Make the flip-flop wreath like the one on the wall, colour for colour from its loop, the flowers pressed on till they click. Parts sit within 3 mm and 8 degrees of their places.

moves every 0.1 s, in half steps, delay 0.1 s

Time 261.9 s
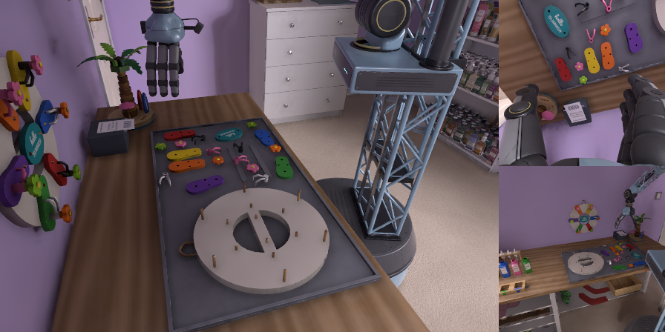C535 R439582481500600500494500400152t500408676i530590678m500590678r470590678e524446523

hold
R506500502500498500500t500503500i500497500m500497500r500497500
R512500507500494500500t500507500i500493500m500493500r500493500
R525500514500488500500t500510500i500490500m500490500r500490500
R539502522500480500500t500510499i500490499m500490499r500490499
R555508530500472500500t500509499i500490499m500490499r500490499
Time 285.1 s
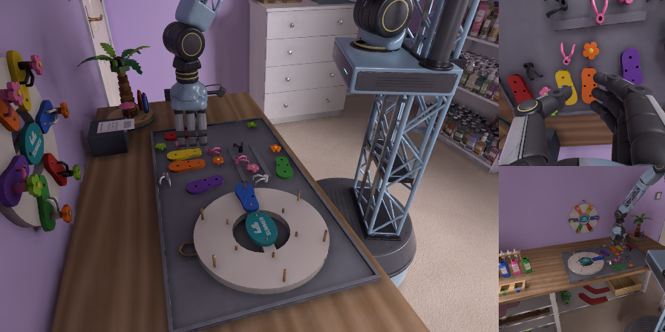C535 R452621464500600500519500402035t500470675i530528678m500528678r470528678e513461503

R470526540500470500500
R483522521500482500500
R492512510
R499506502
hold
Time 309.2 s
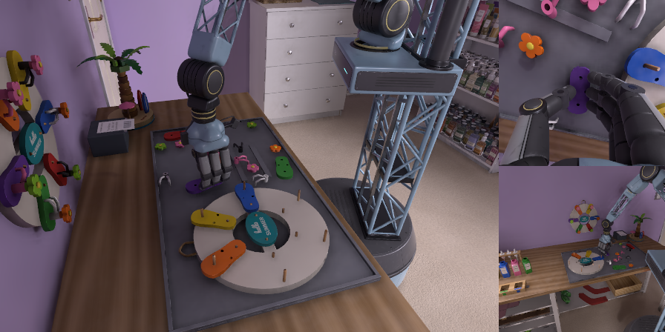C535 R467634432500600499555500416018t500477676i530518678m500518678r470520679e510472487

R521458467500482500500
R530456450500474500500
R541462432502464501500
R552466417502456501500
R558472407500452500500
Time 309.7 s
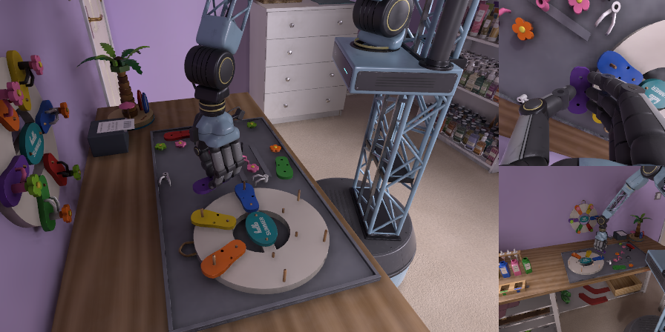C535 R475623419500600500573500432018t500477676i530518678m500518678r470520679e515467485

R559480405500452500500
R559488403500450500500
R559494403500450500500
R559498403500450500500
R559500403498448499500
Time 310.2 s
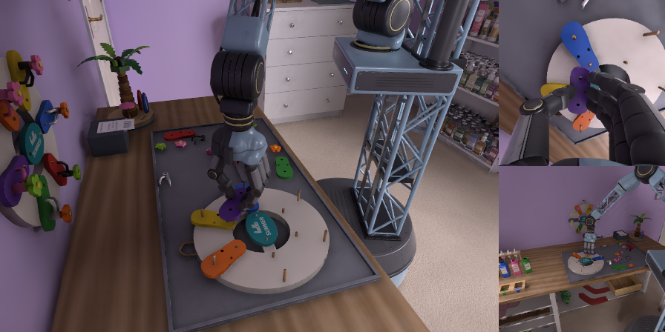C535 R491619393500600500596500472018t500477676i530518678m500518678r470520679e519470475

R559500405498450499500
R555498408500452500500
R553500413500456500500
R545500428498462499500
R534500445497470501500
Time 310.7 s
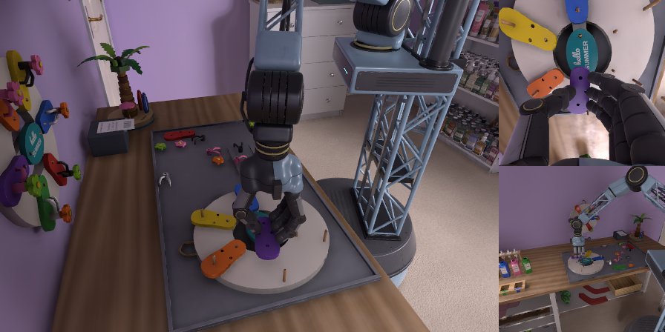C535 R506620368500600501599500516018t500477676i530518678m500518678r470520679e521480461

R527498457497476501500
R520498471500484500500
R508500486
R503500497498498499500
hold
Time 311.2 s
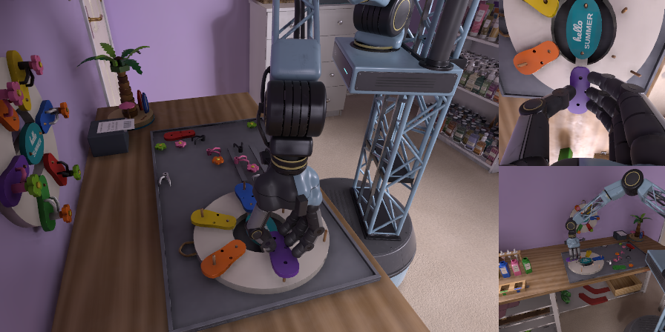C535 R511620360500600500595500532018t500477676i530518678m500518678r470520679e522485456

hold
hold
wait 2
R501504498
R499508497
R499512497
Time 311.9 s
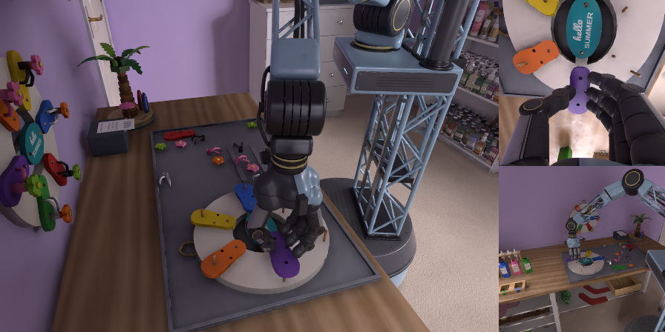C535 R511620360500600499595500532018t500477676i530518678m500518678r470520679e522485456

R500514500
R500518500
R499522502
R499524502
R499524502
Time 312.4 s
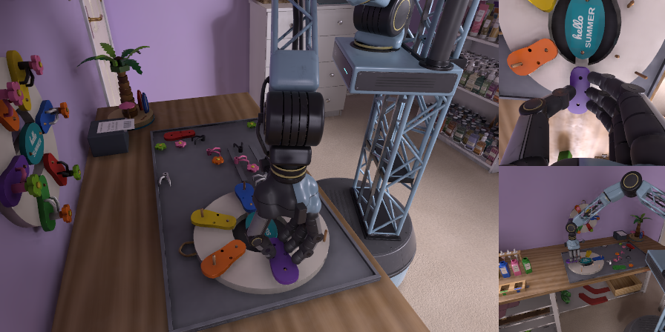C535 R511624360500600499595500532018t500477676i530518678m500518678r470520679e521488454

R500520500
R500516500
R500514500
R499512502
hold
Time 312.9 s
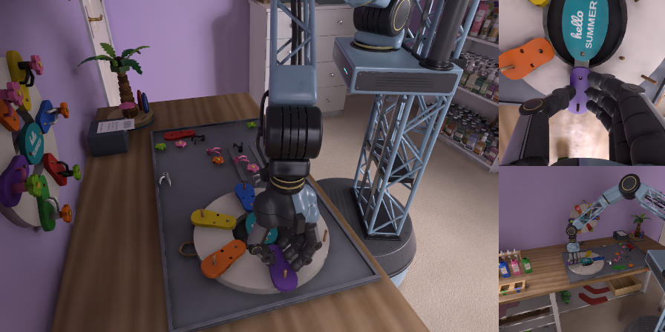C535 R511630360500600499595500532018t500477676i530518678m500518678r470520679e521491453

hold
hold
R500498500t500518492
R500496500t500513494i500495497m500495497r500494497
Rt500502498i500503499m500504499r500502499
Rt500494500i500509500m500509500r500507500
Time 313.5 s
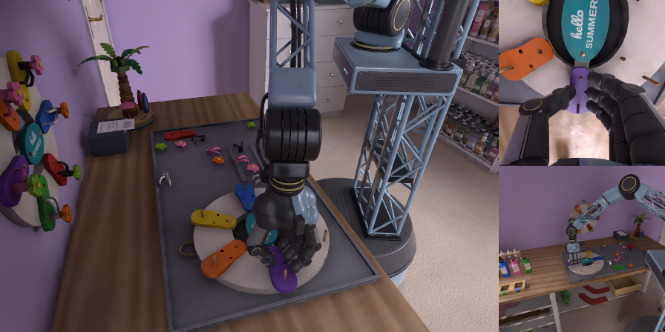C535 R511630360500600499595500532018t500477676i530518678m500518678r470521679e521491453

Rt500492500i500510500m500510500r500507499
Rt500492501m500507501r500506500
Rt500496500i500503500r500503500
Rr500501500
R499492502
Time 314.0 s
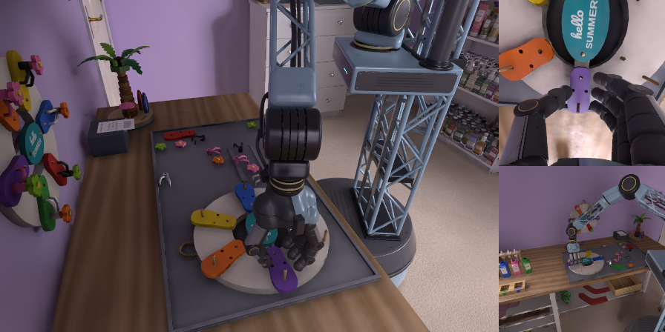C535 R511630360500600499595500532034t500470676i530528678m500528678r470528678e521491453

R497482507
R490472520500506500500
R482466536501512498500
R471464557501518498500
R461468577500522500500
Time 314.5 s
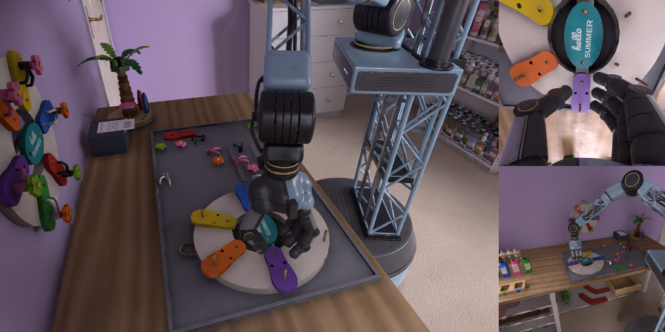C535 R508624365501600499596499526035t500470676i530528678m500528678r470528678e520486457

R452476595500528500500
R446482606500532500500
R442490611500534500500
R442496610501534498500
R442500610503534499500
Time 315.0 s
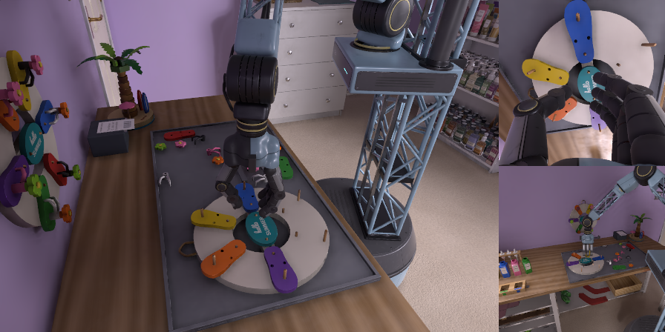C535 R495619392500600499600500498035t500470676i530528678m500528678r470528678e517472474

R441500612502536501500
R443498613500534500500
R443498613500534500500e495474556
R441500612501534498500e497476552
R442500610503534499500e492482553
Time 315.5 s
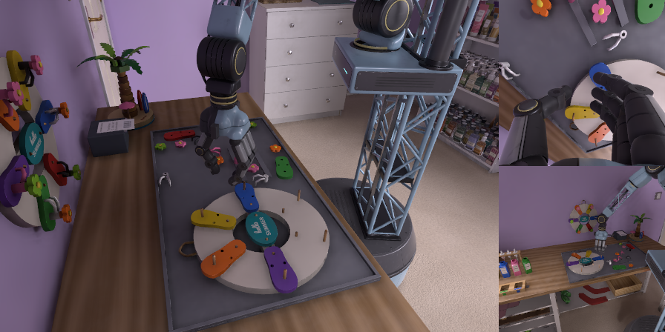C535 R479619422500600499594500466035t500470676i530528678m500528678r470528678e515464490

R442498611502534501500
R444500611502534501500
R444500611500534500500
R441500612500534500500
R441498612502534501500
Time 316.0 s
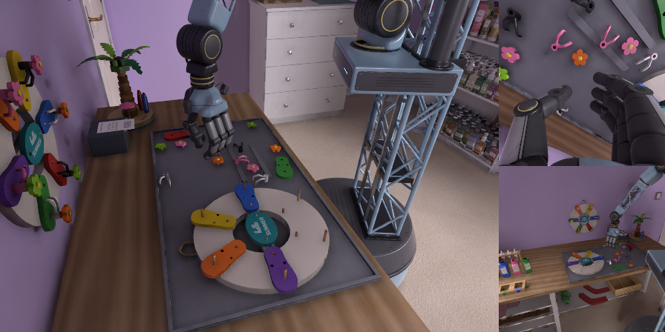C535 R463619452500600499579500438035t500470676i530528678m500528678r470528678e513460505

R444500611502534501500
R444500611500536500500
R441502612500534500500
R443506609500534500500
R447510602502532501500
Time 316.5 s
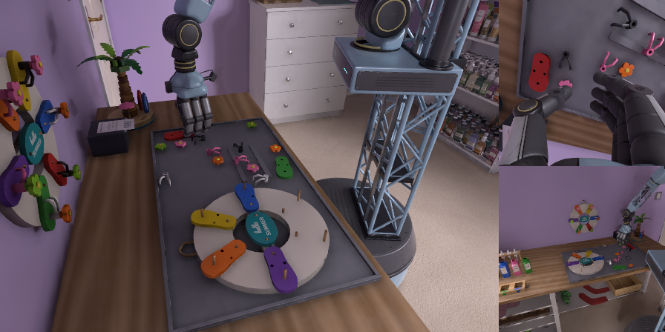C535 R448619482500600499555500417035t500470676i530528678m500528678r470528678e509460521

R454516590502528501500
R463520574500522500500
R473526552500516500500
R482526534502510501500
R492516514502504501500
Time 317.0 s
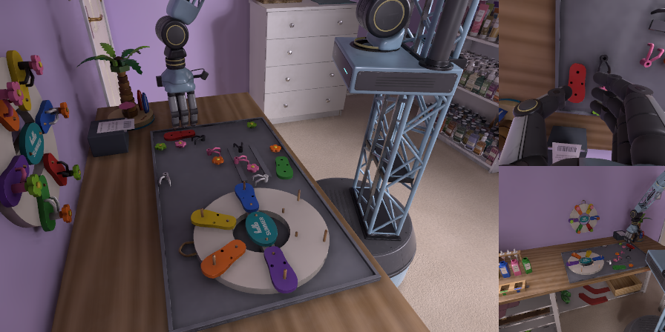C535 R438625501500600500536500407035t500470676i530528678m500528678r470528678e504464531

R499508504
hold
hold
hold
hold
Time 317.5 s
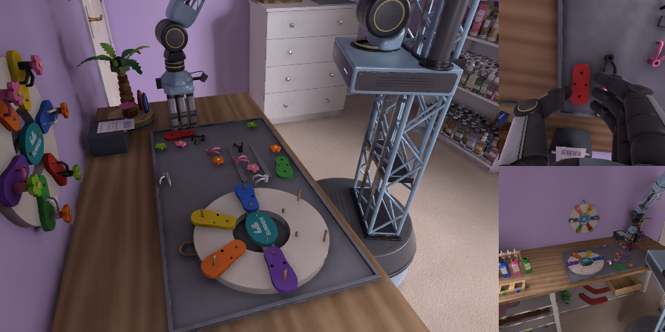C535 R437626503500600500535500406035t500470676i530528678m500528678r470528678e503466531

hold
R499514497
R499530497
R499536497
R500532500
R500524500
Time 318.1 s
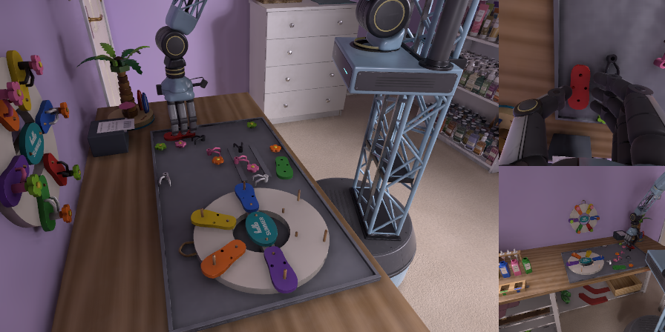C535 R437632502500600500535500406035t500470676i530528678m500528678r470528678e501469530

R500516500
R500506500
hold
hold
R500500500498500499500t500503500i500497500m500496500r500497500
Rt500504500i500495500m500494500r500495500
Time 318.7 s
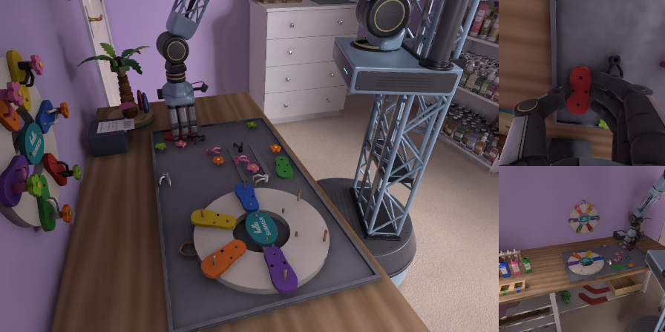C535 R437635502500600500535500406035t500470676i530528678m500528678r470528678e499472529

Rt500504500i500495500
Rt500504500i500495500m500494500r500495500
Rt500504500i500495500m500494500r500495500
Rt500504500i500495500m500494500
Rt500504500i500495500m500494500r500495500
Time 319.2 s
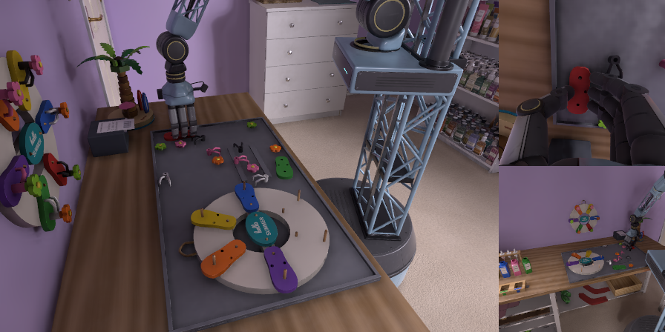C535 R437635502500600499535499406022t500475676i530521678m500520678r470522678e499472530

Rt500499500i500495500m500494500r500500501
Ri500495500m500498499
Ri500495500m500499499r500501500
Ri500495500
Rt500507498i500497499m500495499r500495498
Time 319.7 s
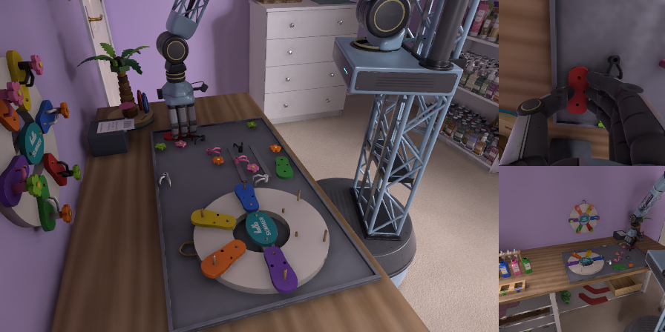C535 R437635502500600499535499406018t500475676i530515678m500516678r470520679e499472530

Rt500513496i500495497m500492498r500492497
Rt500516495i500494497m500491497r500490497
Rt500513495i500495497m500492497r500492497
hold
R500496500
R503488499500502500500i500495498
R507478492500506500500
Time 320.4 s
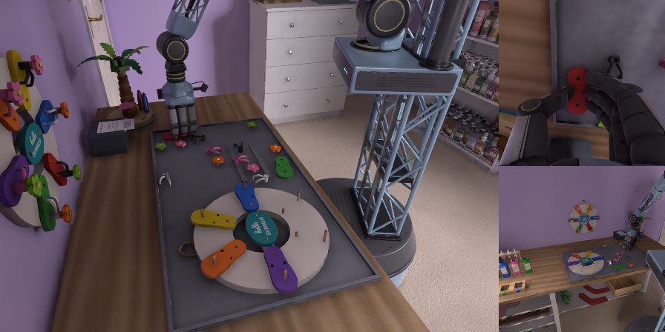C535 R437635502500600500535500406017t500475676i530514678m500515678r470520678e499472530

R515466482500514500500
R528458468500524500500
R542456452500538500500e540456447
R553458435500550500500t500515495i500494498r500491497e547454428
R567464421501560498500t500517494m500491497r500490497
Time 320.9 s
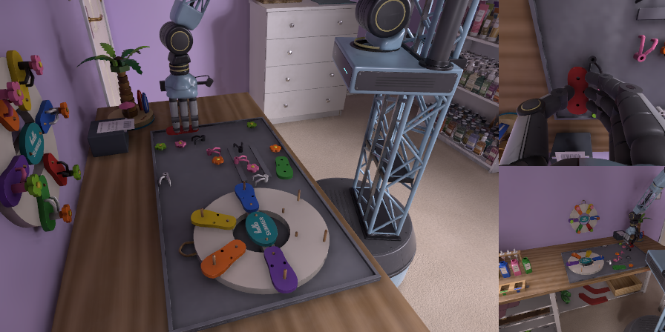C535 R443626495500600499517499401017t500475676i530514678m500515678r470520678e506463524

R574474415501566498500t500518493i500492497m500490496r500489496
R575484413500568500500
R573490412500568500500
R571494416499566497500
R571498418499564497500
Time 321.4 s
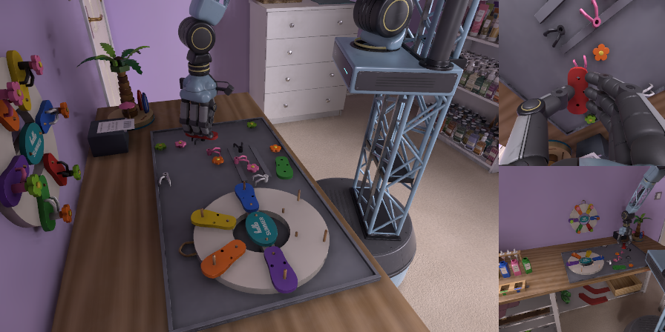C535 R461620473499600500458500409017t500475676i530514678m500515678r470520678e520454501

R570500420500562500500
R568500419500562500500
R568498419500562500500
R566500423501562498500
R567500421500560500500
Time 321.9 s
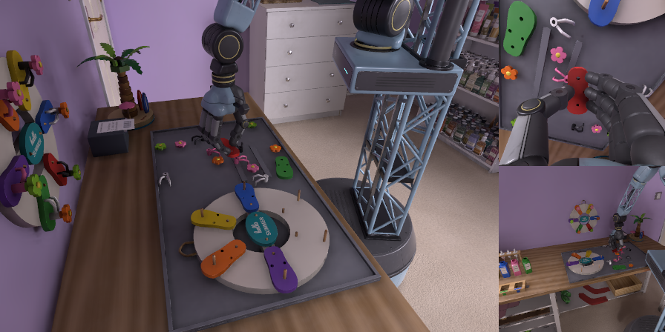C535 R480620451500600500414500448017t500475676i530514678m500515678r470520678e534452481

R567500421498560499500
R567498421498562499500
R567498421500562500500e576508431
R568500419500562500500e581512431
R571500418500562500500
